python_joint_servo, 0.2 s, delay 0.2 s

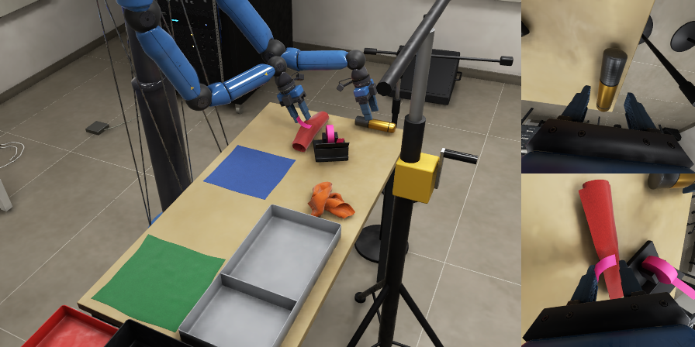R joints -54 17 86 -21 -87 142, 452 152 75, 45 0 -89, 89 0 45, 40. L joints 8 30 67 3 -77 -9, 683 295 69, 34 0 -94, 1 100 1, 62. Torso joints 771. Base. Camera 1190 -1476 1165, -40 69 -60, 89 46 -6
right.servo_j([-0.934, 0.291, 1.508, -0.371, -1.512, 2.471])
right.gripper.move(0.040)
left.servo_j([0.147, 0.524, 1.161, 0.048, -1.342, -0.162])
left.gripper.move(0.062)
torso.move(0.771)
base.move(0.000, 0.000, 0.000)

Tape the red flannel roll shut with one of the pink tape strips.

right.servo_j([-0.858, 0.374, 1.419, -0.220, -1.594, 2.400])
right.gripper.move(0.048)
